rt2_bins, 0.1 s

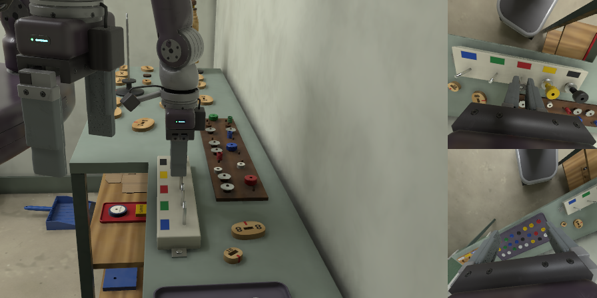R 353 -216 264, 0 0 -100, 0 100 0, 94. L 350 144 73, 0 0 -100, -33 94 1, 17. Base. Camera 572 -602 442, -17 91 -39, 98 20 5

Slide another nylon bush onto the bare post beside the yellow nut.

0 128 128 128 128 128 128 0 128 128 127 128 128 128 222 128 128 128
